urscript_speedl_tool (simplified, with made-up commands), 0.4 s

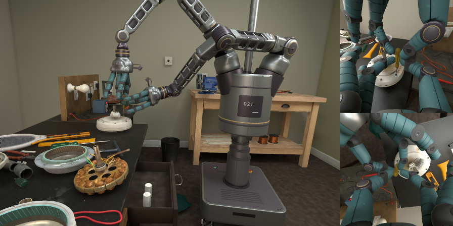R -285 164 1236, 0 100 1, -17 1 -98, 22, tips 0 -25 231, 37 160 210, 0 25 234, -37 162 209. L -274 205 1238, -90 22 -38, -39 2 92, 11, tips 0 25 232, 37 -124 232, 0 -14 233, -37 -124 232. Camera 496, 1 21 98, 100 -4 0

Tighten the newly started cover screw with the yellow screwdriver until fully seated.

right: speedl(in_tool([-0.005, -0.004, 0.001, 0.00, 0.00, 0.00]), a=5)
right: rq_move(229)
right: set_thumb([0.000, 0.000, 0.000])
right: set_index([0.000, 0.010, -0.007])
right: set_middle([0.000, -0.008, 0.001])
right: set_ring([0.000, 0.004, -0.007])
left: speedl(in_tool([0.000, 0.000, 0.000, 0.00, 0.00, 0.00]), a=5)
left: rq_move(255)
left: set_thumb([0.000, 0.000, 0.000])
left: set_index([0.000, 0.000, 0.000])
left: set_middle([0.000, 0.003, 0.000])
left: set_ring([0.000, 0.000, 0.000])
